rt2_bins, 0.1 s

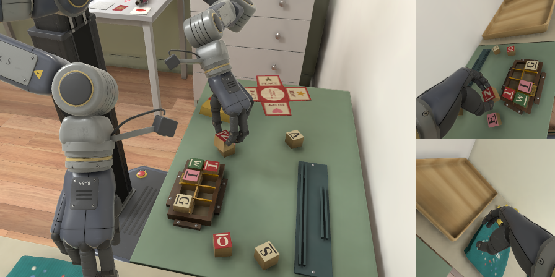R 364 -572 172, 0 0 -100, 34 -94 0, 42, tips 15 18 125, 23 76 126, 6 75 125, -10 40 66, -21 39 59. L 422 -189 113, -4 -5 -100, -84 54 0, 31, tips 15 -23 124, 24 -69 125, 6 -69 125, -10 -41 59, -21 -41 54. Base. Camera 589 -789 626, -25 72 -65, 95 32 -1

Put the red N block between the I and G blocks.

0 128 128 128 128 128 128 144 128 128 128 128 128 128 128 128 128 128 128 128 128 128 128 123 117 128 127 127 142 212 128 128 128 128 128 128 128 128 128 128 128 128 128 128 128 128 128 128
